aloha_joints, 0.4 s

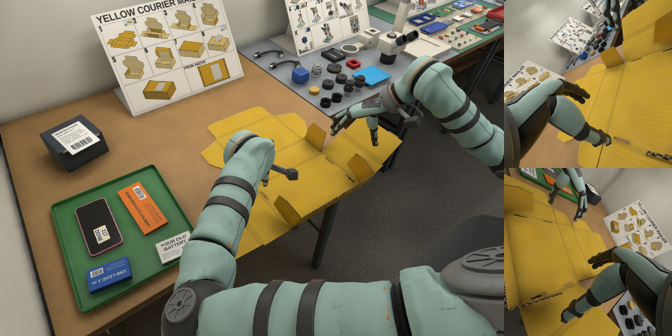R joints 33 19 -20 118 63 -112 46, 477 -94 121, 2 0 -100, 85 53 2, 81, tips 13 -10 103, 18 89 104, 3 89 106. L joints 48 50 -47 100 72 -52 25, 542 117 84, 8 -16 -98, -73 67 -17, 69, tips 13 1 105, 18 -81 106, 3 -81 105. Torso joints 230. Base. Camera 116 458 647, 57 -40 -72, -57 -82 0
[0.843, 0.868, -0.823, 1.750, 1.248, -0.910, 0.429, 0.86, 0.013, 0.001, 0.105, 0.018, -0.081, 0.106, 0.003, -0.081, 0.105, 0.573, 0.339, -0.340, 2.059, 1.097, -1.960, 0.806, 1.00, 0.013, -0.010, 0.103, 0.018, 0.089, 0.104, 0.003, 0.089, 0.106, 0.230, 0.000, 0.000, 0.000]

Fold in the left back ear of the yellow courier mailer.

[0.787, 0.785, -0.616, 1.240, 2.117, -0.882, -0.727, 0.74, 0.013, -0.009, 0.105, 0.018, -0.075, 0.106, 0.003, -0.076, 0.105, 0.588, 0.336, -0.341, 2.041, 1.125, -1.977, 0.810, 1.00, 0.013, -0.011, 0.103, 0.018, 0.089, 0.104, 0.003, 0.090, 0.105, 0.230, 0.000, 0.000, 0.000]
